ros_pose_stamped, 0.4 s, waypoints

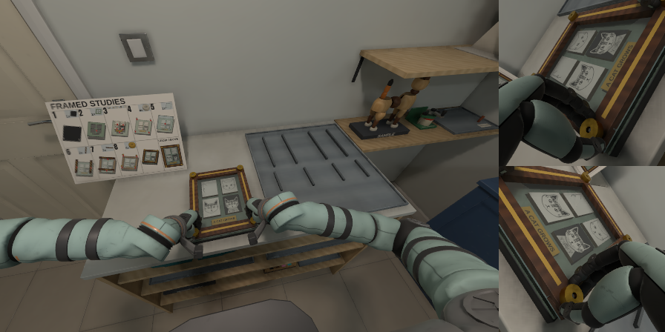R 386 -95 55, 0 0 -100, 96 29 0, 18, tips 13 23 105, 20 54 106, 5 53 105. L 381 83 55, 0 0 -100, -95 30 0, 21, tips 13 -21 105, 21 -53 106, 5 -55 105. Base. Head -12 42. Camera 107 -17 591, 68 -15 -72, -20 -98 1
right_pose: {position: {x: 0.3862, y: -0.0951, z: 0.0551}, orientation: {x: -0.594, y: -0.804, z: 0.000, w: 0.002}}
right_gripper: {position: 0.0182}
right_thumb: {thumb_x: 0.0127, thumb_y: 0.0226, thumb_z: 0.1046}
right_index: {index_x: 0.0200, index_y: 0.0537, index_z: 0.1055}
right_middle: {middle_x: 0.0049, middle_y: 0.0530, middle_z: 0.1055}
left_pose: {position: {x: 0.3814, y: 0.0834, z: 0.0551}, orientation: {x: -0.590, y: 0.807, z: 0.001, w: 0.001}}
left_gripper: {position: 0.0209}
left_thumb: {thumb_x: 0.0130, thumb_y: -0.0208, thumb_z: 0.1047}
left_index: {index_x: 0.0206, index_y: -0.0533, index_z: 0.1056}
left_middle: {middle_x: 0.0051, middle_y: -0.0553, middle_z: 0.1055}
base: {forward: 0.0000, left: 0.0000, turn_left: 0.000}
head: {pan: -0.201, tilt: 0.742}

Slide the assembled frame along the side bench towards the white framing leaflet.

right_pose: {position: {x: 0.4117, y: -0.0952, z: 0.0551}, orientation: {x: -0.594, y: -0.804, z: 0.000, w: 0.001}}
right_gripper: {position: 0.0014}
right_thumb: {thumb_x: 0.0149, thumb_y: 0.0463, thumb_z: 0.0955}
right_index: {index_x: 0.0190, index_y: 0.0446, index_z: 0.1028}
right_middle: {middle_x: 0.0050, middle_y: 0.0437, middle_z: 0.1011}
left_pose: {position: {x: 0.4069, y: 0.0833, z: 0.0551}, orientation: {x: -0.590, y: 0.807, z: 0.002, w: 0.001}}
left_gripper: {position: 0.0021}
left_thumb: {thumb_x: 0.0142, thumb_y: -0.0414, thumb_z: 0.0988}
left_index: {index_x: 0.0194, index_y: -0.0465, index_z: 0.1036}
left_middle: {middle_x: 0.0044, middle_y: -0.0452, middle_z: 0.1020}
base: {forward: 0.0002, left: 0.0000, turn_left: 0.000}
